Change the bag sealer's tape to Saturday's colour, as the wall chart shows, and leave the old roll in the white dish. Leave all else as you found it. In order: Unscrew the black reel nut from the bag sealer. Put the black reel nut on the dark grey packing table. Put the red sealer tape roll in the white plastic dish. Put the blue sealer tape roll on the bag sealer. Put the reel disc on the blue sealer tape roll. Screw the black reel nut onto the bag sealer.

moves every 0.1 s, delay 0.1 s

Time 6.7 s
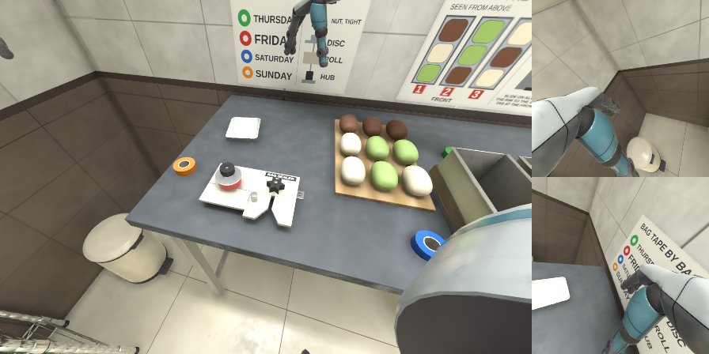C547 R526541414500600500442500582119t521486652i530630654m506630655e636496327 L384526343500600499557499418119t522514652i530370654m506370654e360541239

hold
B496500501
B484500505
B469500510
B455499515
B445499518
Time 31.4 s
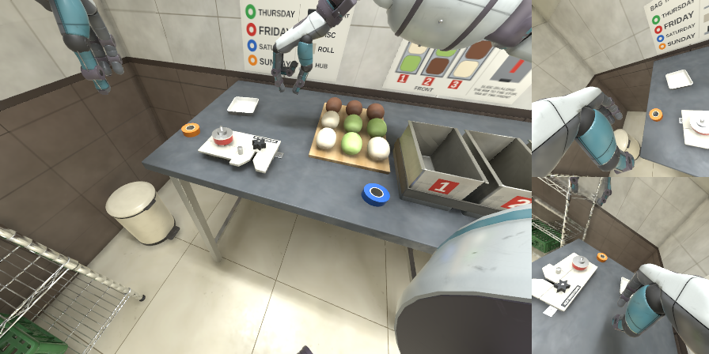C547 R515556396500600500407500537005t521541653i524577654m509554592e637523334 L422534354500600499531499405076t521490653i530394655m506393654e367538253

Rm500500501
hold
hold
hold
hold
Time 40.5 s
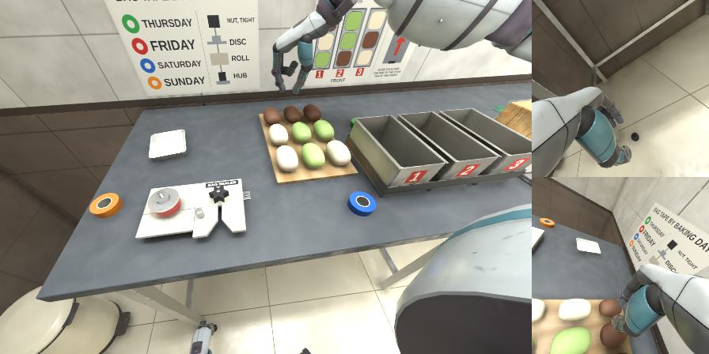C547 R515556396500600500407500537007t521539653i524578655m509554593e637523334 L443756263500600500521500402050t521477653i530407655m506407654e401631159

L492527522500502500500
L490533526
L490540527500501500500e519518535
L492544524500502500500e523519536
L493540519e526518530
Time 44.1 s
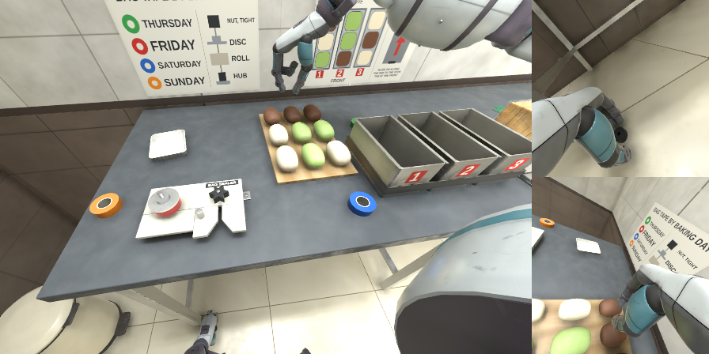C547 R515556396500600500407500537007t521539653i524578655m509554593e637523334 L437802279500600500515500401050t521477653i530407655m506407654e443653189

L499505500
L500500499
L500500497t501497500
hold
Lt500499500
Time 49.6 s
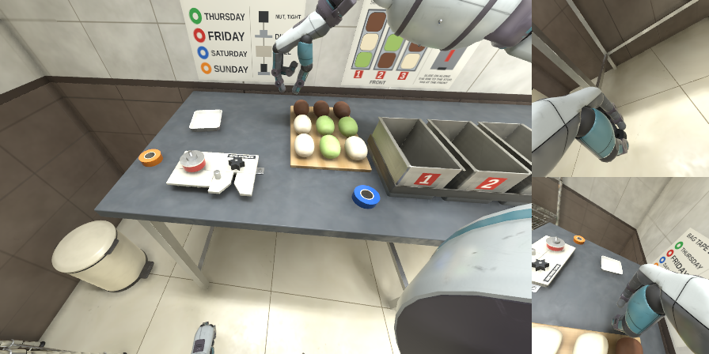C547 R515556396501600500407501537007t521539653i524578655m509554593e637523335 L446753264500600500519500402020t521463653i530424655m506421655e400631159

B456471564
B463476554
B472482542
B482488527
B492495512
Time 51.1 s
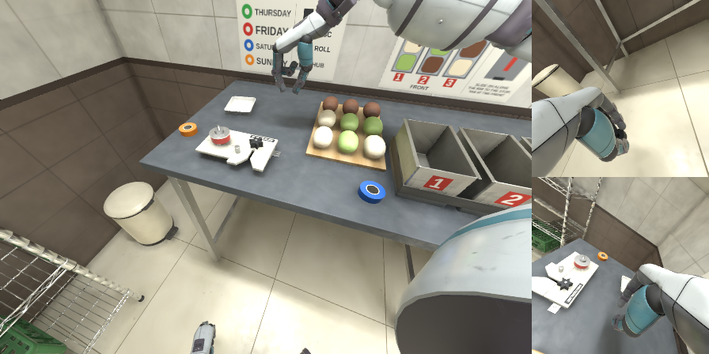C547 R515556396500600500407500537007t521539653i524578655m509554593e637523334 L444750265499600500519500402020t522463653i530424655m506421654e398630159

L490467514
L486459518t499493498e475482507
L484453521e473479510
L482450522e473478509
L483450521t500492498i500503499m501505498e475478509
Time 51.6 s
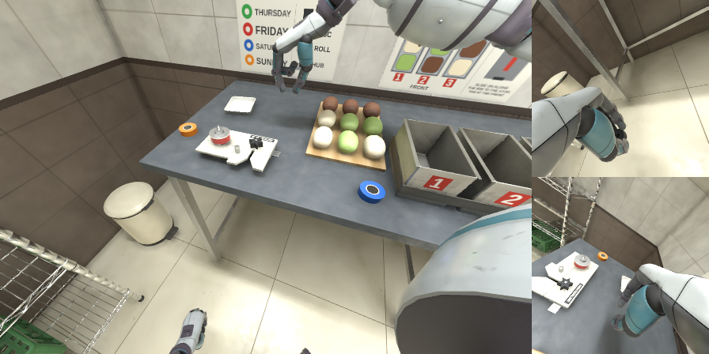C547 R515556396500600500407500537007t521539653i524578655m509554593e637523334 L438731273499600500519500402020t521463653i530424655m506421654e389623161

L484450521t500491498i500504499m501506498e476479510
L483449522t500490498e477478510
L483449522t500489498i499505499m500507498e479479511
L482449522e480478511
L483449522t500491498i500503499e481479512
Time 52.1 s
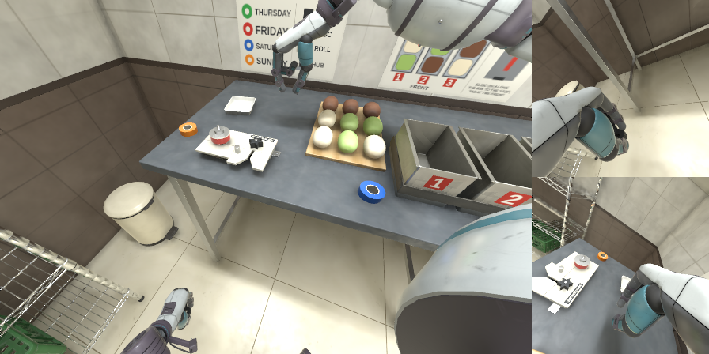C547 R515556396501600500407500537007t521539653i524578655m509554593e637523334 L428702286500600500519500402019t521463653i530425655m506421655e375609166

L483449522t500490497i500504498e482479513
L483450522t500491498i500503499e483479513
L483449522t499492498m500506498e484479514
L483449522t499493498i500502500e484479514
L483449522e485479515
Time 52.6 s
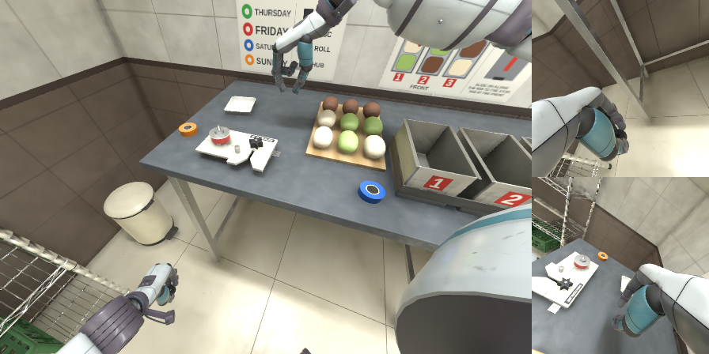C547 R515556396501600500407500537007t521539653i524578655m509554593e637523334 L419675297500600500518500402020t521463653i530425655m506421655e366598173

L484448521t499492498e486479514
L486448519e487479514
L488446517e488478513
L489445515e489478513
L491444512e489478513
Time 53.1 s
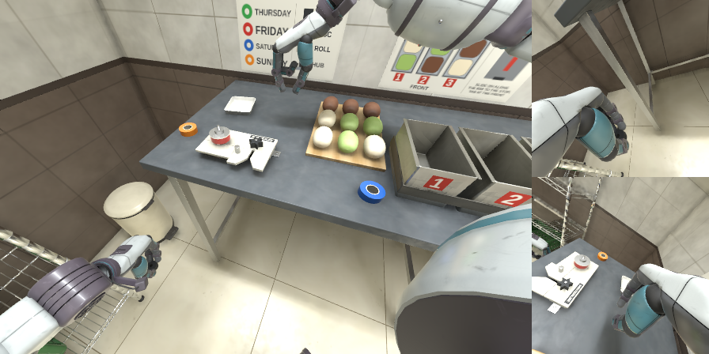C547 R515556396501600500407500537007t521539653i524578655m509554593e637523334 L412648306500600500518500402020t521463653i530425655m505422655e360587179

L493444510e490479513
L495444508e490479512
L497443506t500490497i500504498m501506497e491478513
L499443504t500489497e492478513
L500442503e493478514
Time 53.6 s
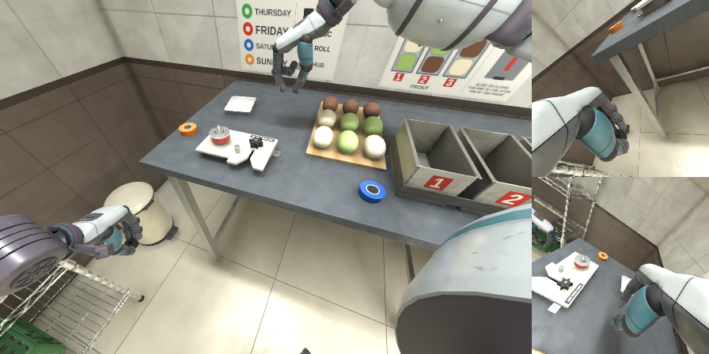C547 R515556396501600500407500537007t521539653i524578655m509554593e637523334 L410618310500600500518500402019t521463653i530425654m506422654e355576185

L501442502500499500500e493477515
L501443502e493477516
L501442502e494476517
L501442502499501500500e495476519
L501442503499502500500e495475519
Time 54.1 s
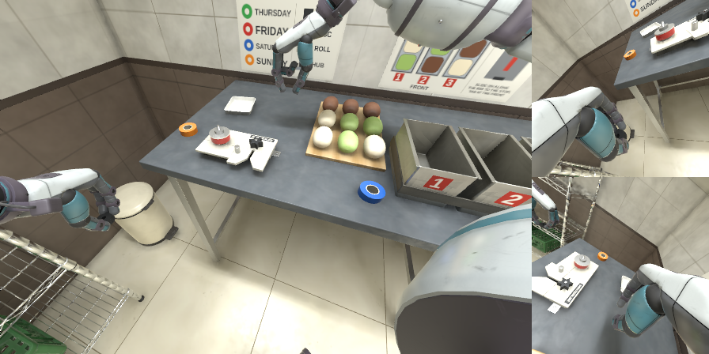C547 R515556396501600500407500537007t521539653i524578655m509554593e637523334 L410591311500600500519500402019t521463653i530425654m506421654e352566191

L501443504500502500500e496475519
L505443507500502500500e498475525
R501500501 L510445512t500491498i499502500e500475534
R507500505500503500500 L518451520499502500500t499492498m500506498e504476546
R515501510500506500500 L526460527499502500500t499493498i500502500e507480552
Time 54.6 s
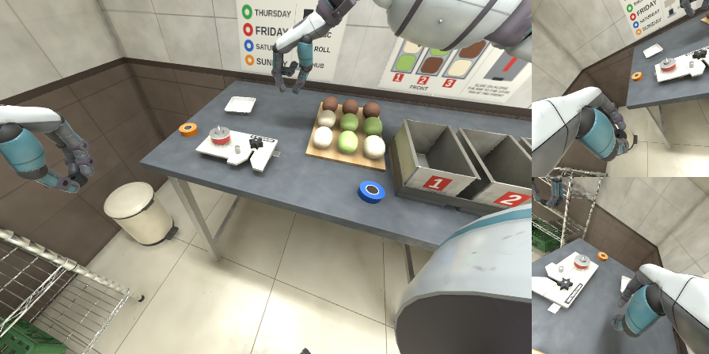C547 R516556397501600500407501538007t521539653i524578655m509554593e637523334 L414559316500600500515500401020t521463653i530424654m506421654e351551209

R523501515500508501500 L533472534500502500500m500505498e513485558
R527501519500508501500 L537482539500502500500e517488559
R527500519500508500500 L540493541500502500500e520492557
R524500517500507500500 L541498542501502500500e522494553
R518500512500507500500 L540503541501502500500t500491498m501506498e524497550
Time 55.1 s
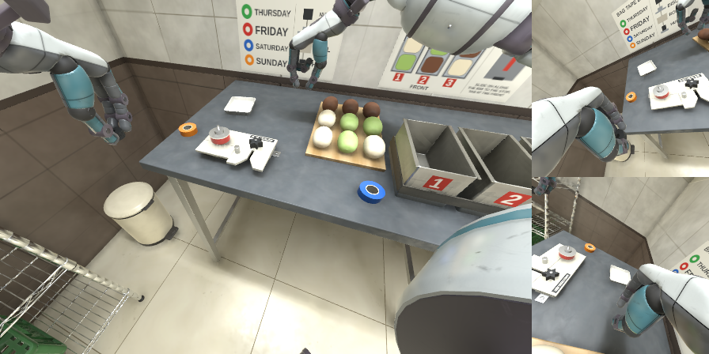C547 R528556405500600500414500550007t521539653i524578655m509554593e642527330 L433551335500600499511499401020t521463653i530425655m506421654e359545238

R512500508500507500500 L540502541501502500500t500489498i499504499e526497548
R506500504 L541503541501502500500e528497546
R502500501500502500500 L541503541501502500500t500489497m500507497e530497544
L540503541501502500500e532497542
L540503541501502500500e532497539
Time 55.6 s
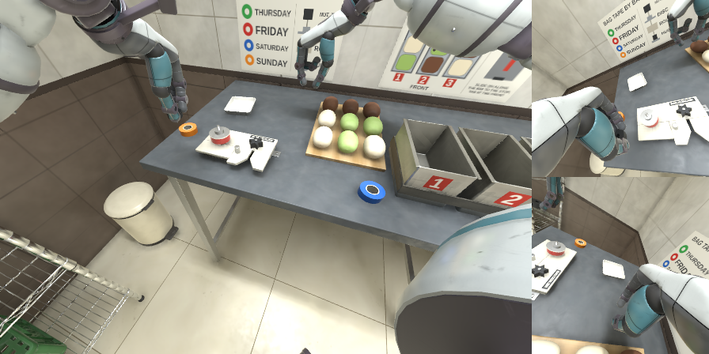C547 R531556407500600499417500556007t521539653i524578655m509554593e643529329 L454552357500600499508499400019t521463653i529425655m506421654e375543263

L540503541e533496537
L540503541502502500500e536496536
L541503542e536496533
L540505541502502499500e537496531
L539511540501502499500
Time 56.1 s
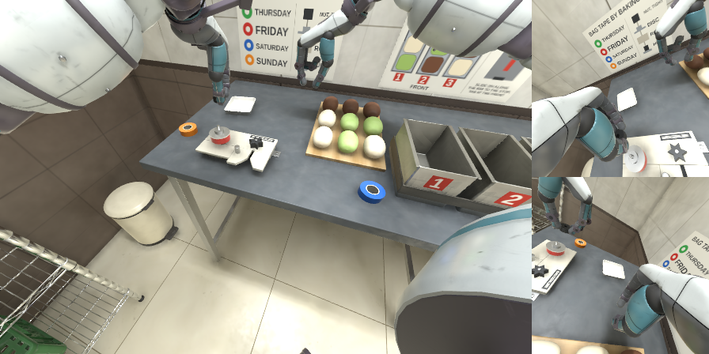C547 R531556407500600500417500556007t521539653i524578655m509554593e643528329 L476553378500600499505499400019t521463653i529425655m506421654e394539282

L537517539501502500500
L533529535501502500500
L528539529502502500500e524508514
L519546521e511504506
L511545513e502500501
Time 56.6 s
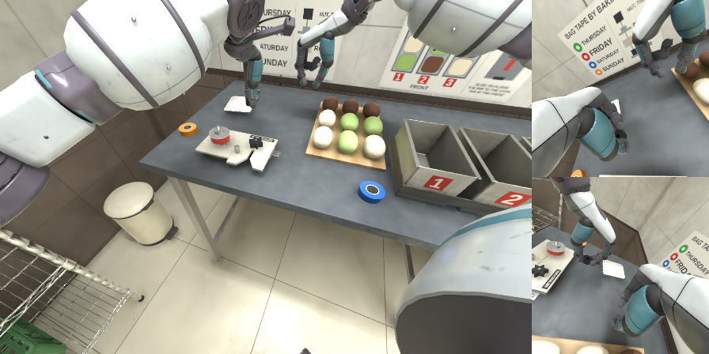C547 R531556407500600500417500556007t521539653i524578655m509554593e643529329 L491566394499600499502499400019t521463653i529425655m506421654e408542291

L505542506501500499500e497502498
L501534502e495505497
L499525500e495508497
L499517500t499491498i500503499m501506498
Lt499493498i500502499
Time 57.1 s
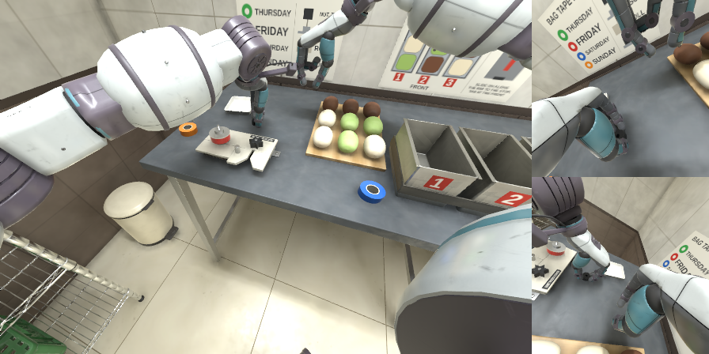C547 R532556407500600500417500556007t521539653i524578655m509554593e643529329 L493584396500600500501500400019t521463653i529425655m506421654e409543292

L500502500
hold
Lm500505498
hold
L499501500
L500502500
L500504500
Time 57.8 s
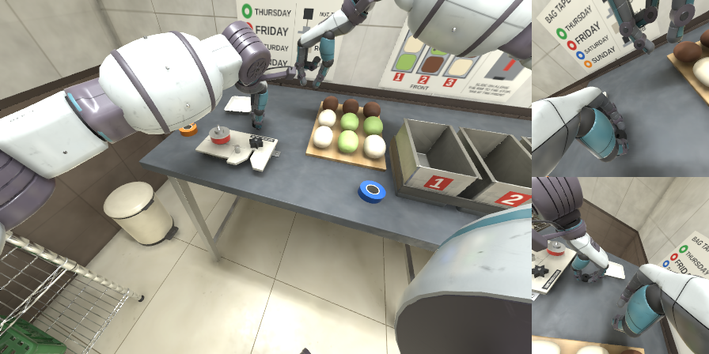C547 R531556407500600500417500556007t521539653i524578655m509554593e643529329 L493585397500600500502500400020t521463653i529425654m506421654e409544291

L500505500
L500506500
L500505500
L500505500
L500505500
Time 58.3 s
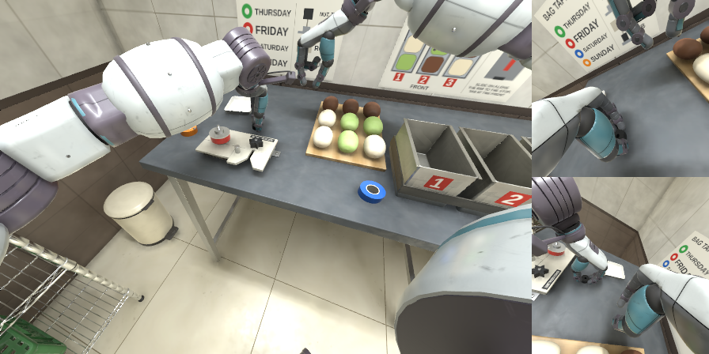C547 R531556407500600500417500556007t521539653i524578655m509554593e643529329 L493587397500600500502500400020t521463653i529425654m506421654e409546291

L500500500t499492498m500506498
hold
hold
hold
hold
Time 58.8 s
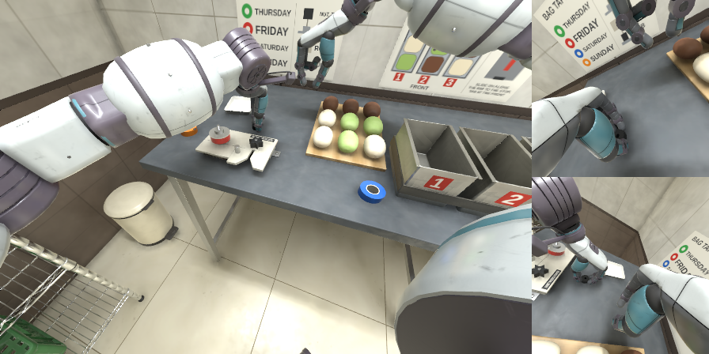C547 R531556407500600500417500556007t521539653i524578655m509554593e643529329 L493587397500600500502500400020t521463653i529424654m506421654e409546291

hold
Lt500495499i500501500m500504499
Lt500499500i500501500m500501500
Lt500501500i500499500m500499500
hold
Lt500501500i500498500m500499500
Lt500501500m500499500
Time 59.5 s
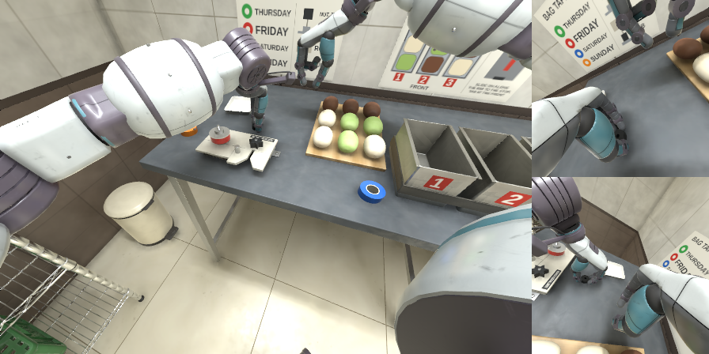C547 R531556407500600500417500556007t521539653i524578655m509554593e643529329 L493587397500600500502500400023t521465653i530424654m505420655e409546291

Lt500504500i500496500m500496500
Lt500509500i500490500m500491500
Lt500515500i500487500m500489500
Lt501518500i500486500m500489500
Lt501518499i500488500m500490500
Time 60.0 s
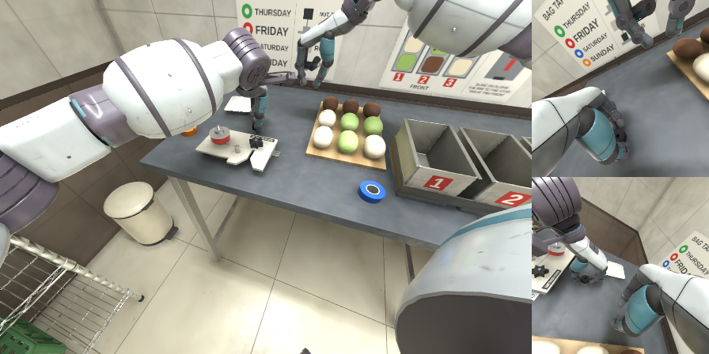C547 R531556407500600500417500556007t521539653i524578655m509554593e643529329 L493587397500600500502500400039t521472653i530414655m505412655e409546291

Lt501511500i500488500m500490500
Lt500507500i500489500m500489500
Li500491500
hold
hold
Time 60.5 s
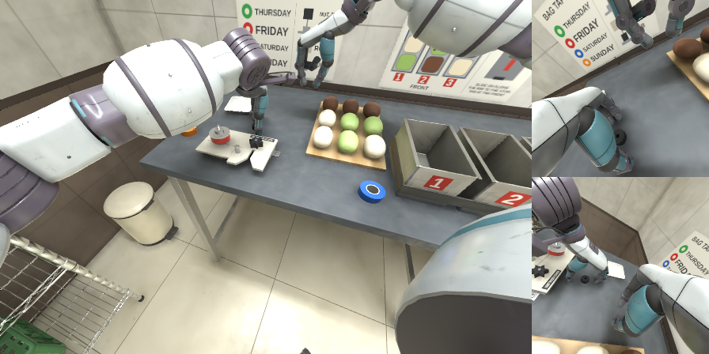C547 R531556407500600500417500556007t521539653i524578655m509554593e643529329 L493587397500600500502500400074t522490653i530396655m505396655e409546291

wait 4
L500498500
L500493500
L500486500
L500477500
L500467500
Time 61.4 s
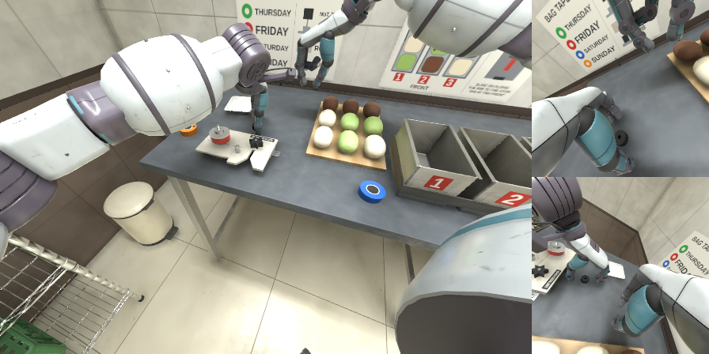C547 R531556407500600500417500556007t521539653i524578655m509554593e643529329 L493584396500600500502500400076t521491653i530394655m505394655e409543292

L500457500500501500500e502475502
L495455495500503500500e495473498
L485460485500503500500
L474472475500503500500
L467485469500503500500
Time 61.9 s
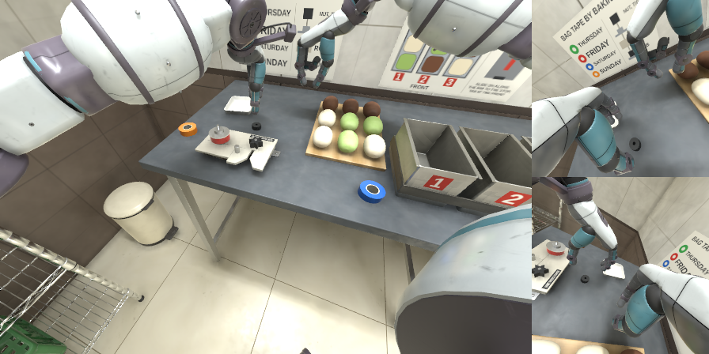C547 R532556407500600499417500556007t521539653i524578655m509554593e643529329 L489563392500600500498500400077t521491653i530394655m505394655e403533288

L464496466499504499500e459503471
L463501464499504500500
L465502466499504500500
L470504470499504500500
L475506476499504500500
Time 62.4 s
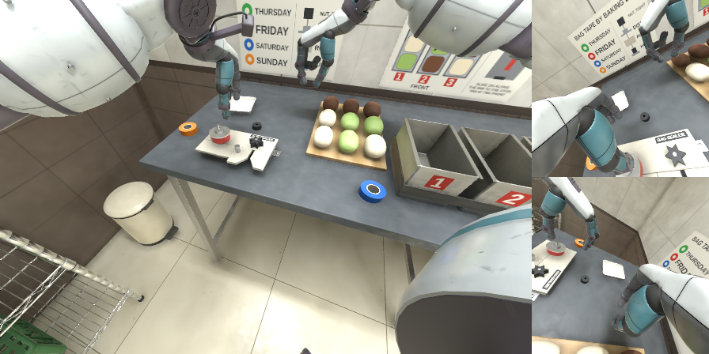C547 R532556407500600500417500556007t521539653i524578655m509554593e643529329 L472561375500600501491501400077t521491653i530394655m505394655e384536273

L484509484499503500500
L491509492499503500500e491504490
L497505497
hold
hold
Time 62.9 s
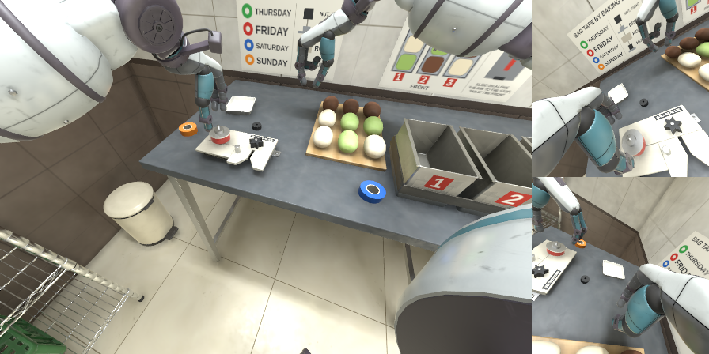C547 R531556407500600500417500556007t521539653i524578655m509554593e643529329 L466564369500600501486501401077t521491653i530394655m505394655e379539267

hold
L502509500t500497500
L504518500i500502500m501501500
L504528500
L502530500
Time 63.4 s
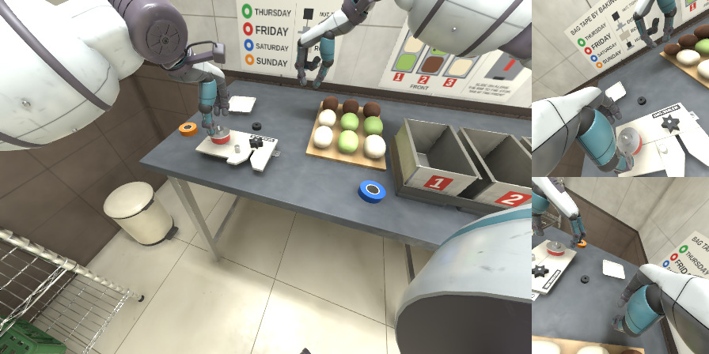C547 R531556407500600500417500556007t521539653i524578655m509554593e643529329 L467570369500600500487500401073t521488653i530395655m506395655e379542268

L500525500m500501500e498511497
L500515499
L500506499
hold
hold
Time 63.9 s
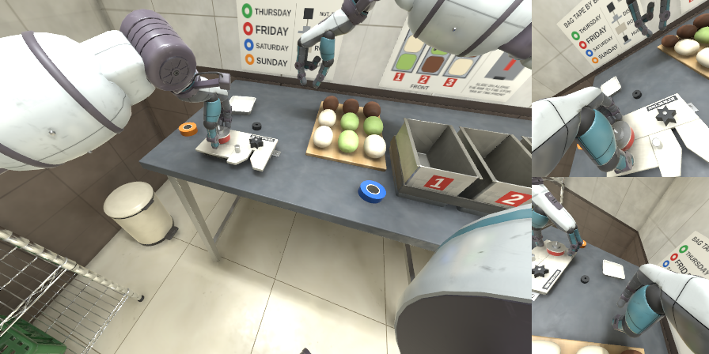C547 R532556407500600500417500556007t521539653i524578655m509554593e643529329 L467578369500600500486500401072t521488653i530395655m506396655e378546267

hold
Lt500496500i500504500m500504500
Lt500492500i500507500m500507500
Lt500490500i500510500m500510500
Lt500489500i500511500m500511500
Lt500501500i500501500m500501500
Lt500498500i500502500m500501500
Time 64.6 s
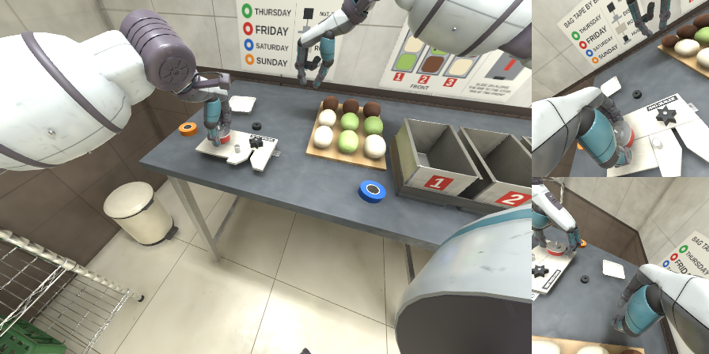C547 R532556407500600500417500556007t521539653i524578655m509554593e643529329 L467578369500600500486500401053t522479653i530405655m506406655e378546267

Lt500493499i500504499m500501499
Lt501487499i500508499m500505499
hold
Lt501489499i500508499m500504499
Lm500504499
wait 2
L500495501
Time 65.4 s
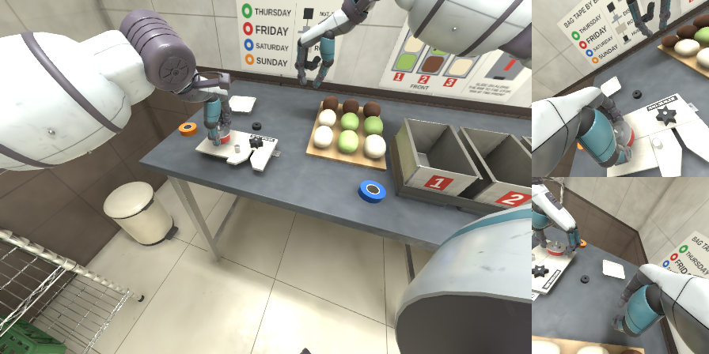C547 R532556407500600500417500556007t521539653i524578655m509554593e643529329 L467578369500600500486500401048t522476653i530408654m506408654e378546267

L500488501
L500479500
L500472501
L501467506500499500500
L502466514500497500500e511478512
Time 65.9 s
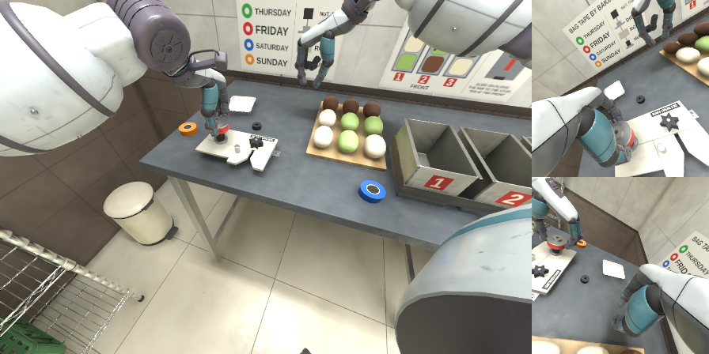C547 R532556407500600500417500556007t521539653i524578655m509554593e643528329 L467567370500600500487500401048t522477653i530408654m506409654e379540268

L504476532500496500500e519481519
L505488548500495500500e528487527
L506499557500495500500e534493531
L505502559500494500500e537494531
L505501559501494500500e540493530
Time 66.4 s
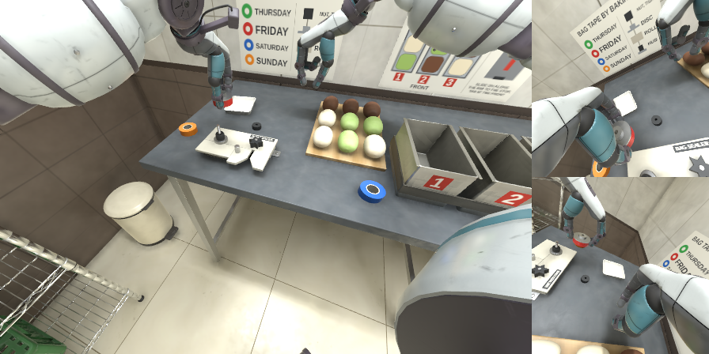C547 R532556407500600499417500556007t521539653i524578655m509554593e643528329 L469560393501600499496499400048t522477653i530408654m506409654e394533282

L506501558502494501500e543494529
L506501557502494501500e544485526
L506504557501494501500e547472523
L505508553502494501500e546466519
L504514545502494500500e543479516
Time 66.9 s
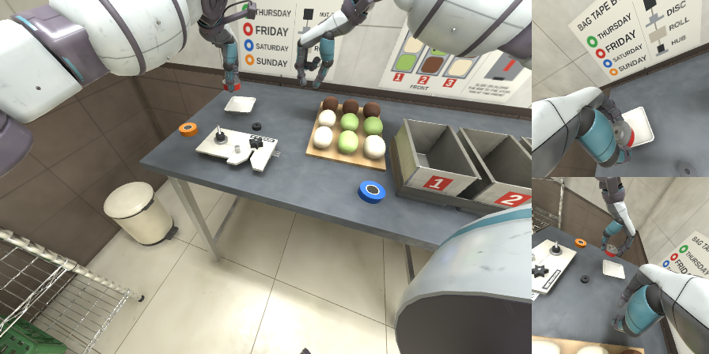C547 R531556407500600500417500556007t521539653i524578655m509554593e643529329 L472562420500600498505498400048t522477653i530408654m506408654e413527294

L502521532502494500500e533499513
L501526520502494500500e519510507
L500524510502494501500
L499518504502494501500
L500510500
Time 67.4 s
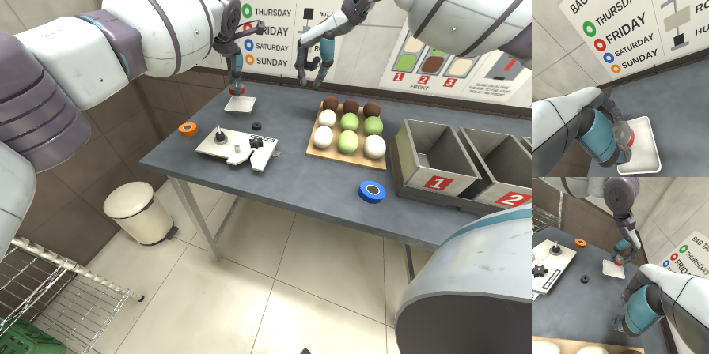C547 R531556407500600500417500556007t521539653i524578655m509554593e643529329 L473573432500600500516500401048t522477653i530408654m506409654e430525300

hold
hold
hold
L502506500
L505512499
L506520498
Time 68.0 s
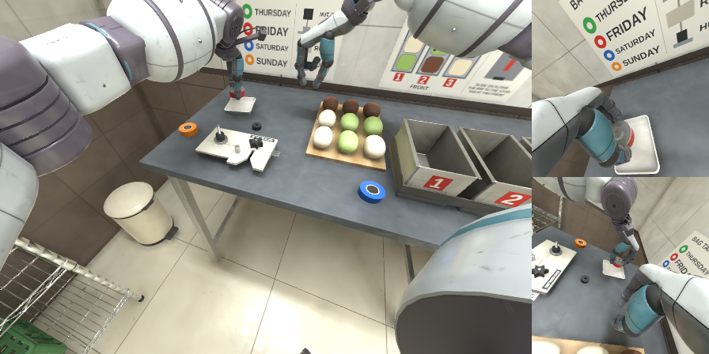C547 R531556407500600500417500556007t521539653i524578655m509554593e643529329 L473576432500600500517500402048t522477653i530408654m506409654e429527301

L505521498
L503519499
L501512500
hold
hold
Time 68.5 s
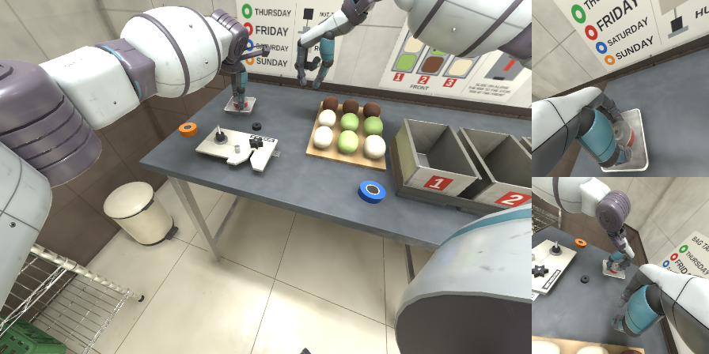C547 R531556407500600500417500556007t521539653i524578655m509554593e643529329 L475584431500600500517500402048t522477653i530408654m506409654e429531301

hold
L500501499
L500502499
L500504499
L500504499
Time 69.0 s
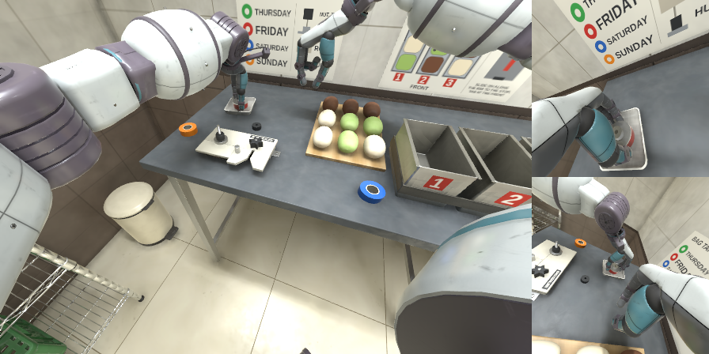C547 R531556407500600500417500556007t521539653i524578655m509554593e643529329 L475585431500600500517500402048t522477653i530408654m506409654e429532301

L500505500e500499500
L500504500
L500504500
L500500500
hold
hold
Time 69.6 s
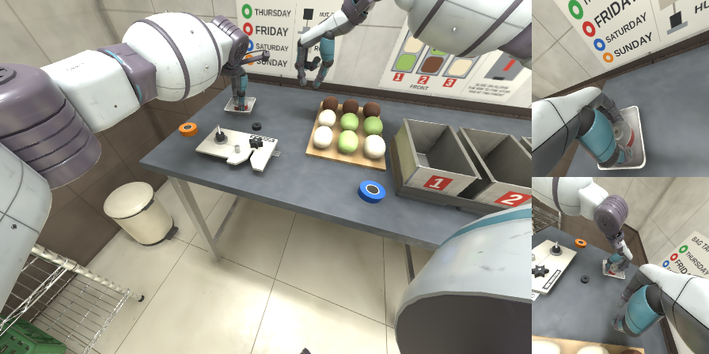C547 R531556407500600500417500556007t521539653i524578655m509554593e643529329 L475586431500600500517500402048t522477653i530408654m506408654e429531301

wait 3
Lt500491499i500505500m500502500
Lt500497500i500502500m500501500
Lt500501500i500500499m500499500
Li500499500
Lt500501500i500499500m500499500
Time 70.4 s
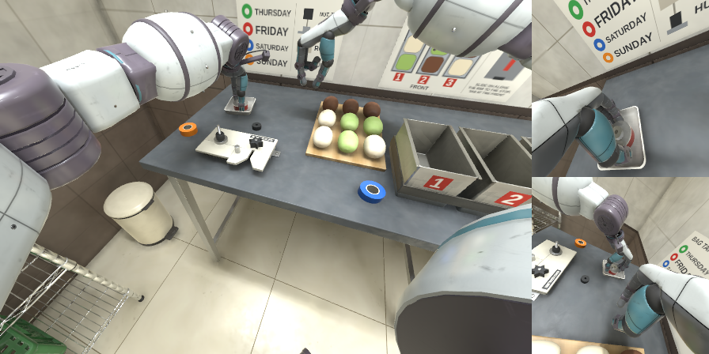C547 R531556407500600500417500556007t521539653i524578655m509554593e643529329 L475586431500600500517500402050t521478653i530407654m506408654e428531301

Lt500501500i500499500m500499500
Lt500503500i500498500m500497500
hold
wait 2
L500499500
L500493500
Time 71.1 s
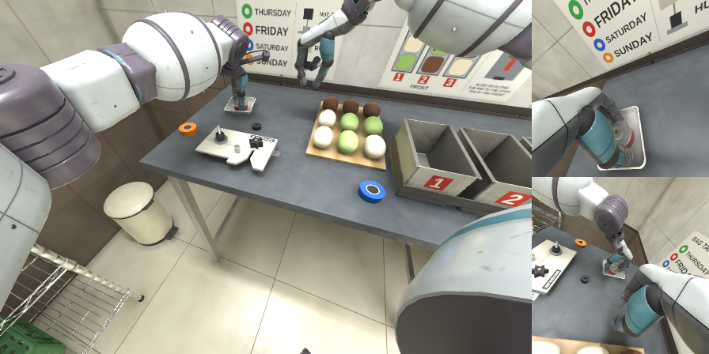C547 R531556407500600500417500556007t521539653i524578655m509554593e643529329 L475586431500600500517500402056t521481653i530404655m506404654e429531301

L500484500
L500472500t500499500
L502464497
L511464486e493477495
L521471473e485479492
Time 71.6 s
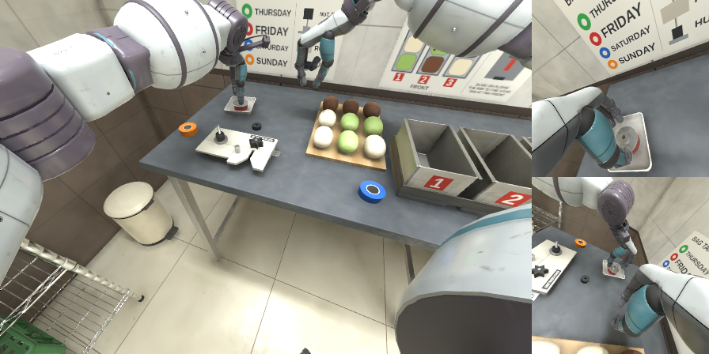C547 R531556407500600500417500556007t521539653i524578655m509554593e643528329 L476574430500600500517500402056t521480653i530404655m506404654e428524300

L530483463500501500500e481485491
L534495458499503499500e481489491
L536501456499506500500
L536501456499509500500
L537501456499511500500e486498493
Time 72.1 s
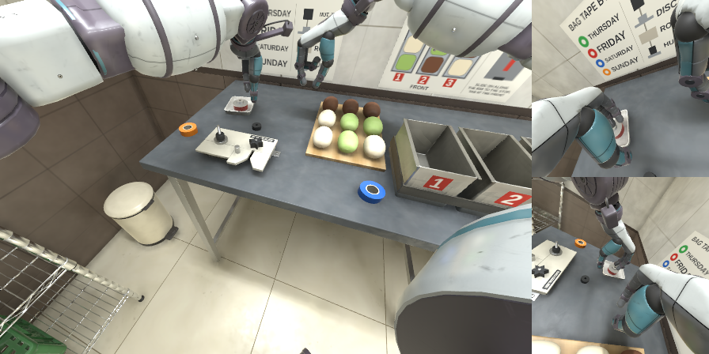C547 R531556407500600500417500556007t521539653i524578655m509554593e643529329 L490568413500600501513501401056t521480653i530404655m506404654e419519296

L536500456498511499500e490497495
L537500455498511499500e491497495
L536500455499511499500e494498497
L536501456499511500500e496500498
L536501456499511500500e499497499
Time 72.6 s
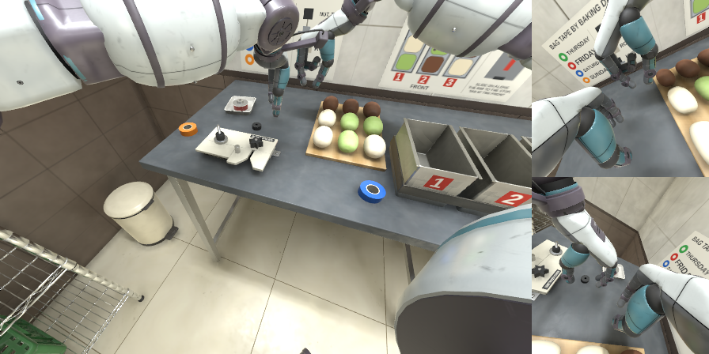C547 R532556407500600499417500556007t521539653i524578655m509554593e643529329 L509568390500600501494501400056t521480653i530404655m506404654e414517293

L537502456498511500500e501498500
L537500456498511499500e503497501
L537500455499511499500
L537501456499511500500e507497503
Re500499500 L537500456499511500500e511478501
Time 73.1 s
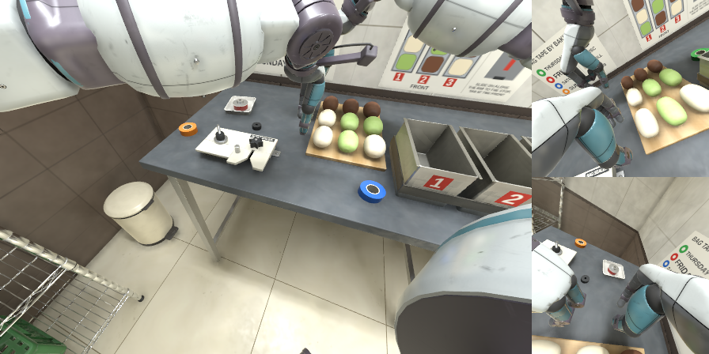C547 R532556407500600499417500556007t521539653i524578655m509554593e643528329 L529568365500600501473501404056t521480653i530404655m506404654e415515293

L536500456499511500500e512474500
L536500455499511500500e514486503
L536500456499511499500e516497506
L535501457499511499500e516494505
L535500458499511500500e519475501
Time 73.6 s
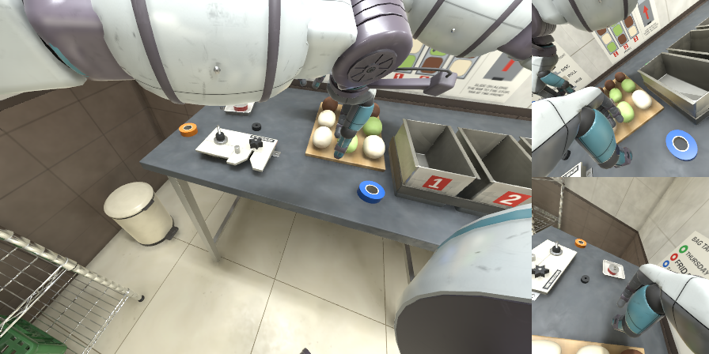C547 R531556407500600500417500556007t521539653i524578655m509554593e643529329 L548568342500600501455501411056t521480653i530404655m506404654e422508295

L531504461499511500500e519478501
L526507469500511500500e513492503
L516512481499511499500
L507513491499510499500
L501509497
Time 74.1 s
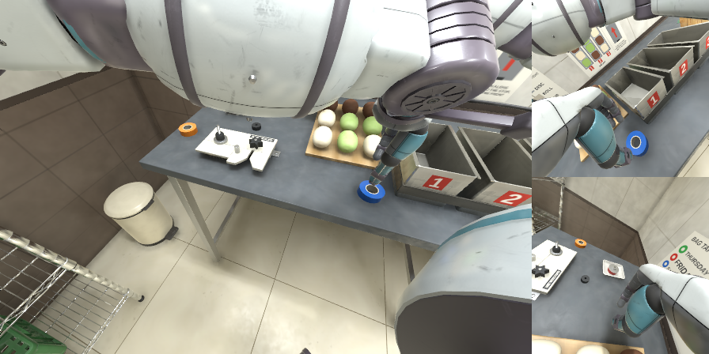C547 R531556407500600500417500556007t521539653i524578655m509554593e643529329 L561571326500600500438500421056t521480653i530404655m506404654e428504296

L500503499500502500500
hold
hold
L502508500t500502500i500498500m500498500
L503518499t500505500i500495500m500495500
